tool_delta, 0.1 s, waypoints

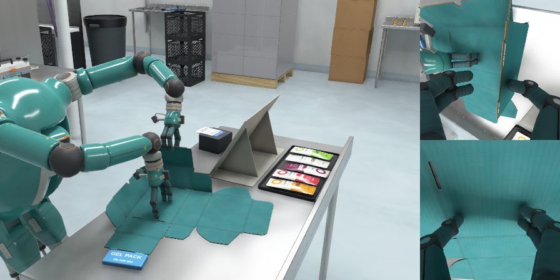R -157 777 1321, 14 99 -2, 22 -1 97, 90, tips 0 -52 146, 12 56 146, -12 54 147. L -134 644 1488, -3 92 -40, 25 39 88, 48, tips 0 33 129, 12 -32 131, -12 -32 131. Base. Camera 797, 0 37 93, 100 -1 0

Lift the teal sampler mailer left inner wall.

R500497489501500501502t500496500i500499501m500500500 L496492467500500500499t500499501i500500500m500500500 B500500500
